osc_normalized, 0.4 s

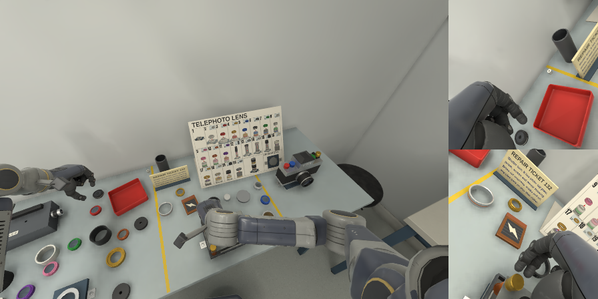R 383 23 73, 0 -1 -100, 95 31 -1, 34, tips 15 21 124, 24 70 125, 6 71 126, -10 41 65, -21 39 59. L 482 399 193, 0 0 -100, -99 17 0, 21, tips 15 -22 125, 15 -72 126, 6 -44 74, -10 -40 66, -21 -39 60. Base. Camera 114 -7 702, 70 -8 -71, -11 -99 0

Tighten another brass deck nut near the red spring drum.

[0.000, 0.029, 0.046, 0.012, 0.000, 0.076, 0.35, -0.001, 0.010, 0.001, 0.000, 0.000, 0.000, 0.000, -0.006, 0.000, 0.000, 0.000, 0.000, 0.000, -0.007, 0.007, 0.000, 0.000, 0.000, 0.000, 0.000, 0.000, 0.56, 0.000, 0.000, 0.000, 0.000, 0.000, 0.000, 0.000, 0.000, 0.000, 0.000, 0.000, 0.000, 0.000, 0.000, 0.000, 0.002, 0.000, 0.000]
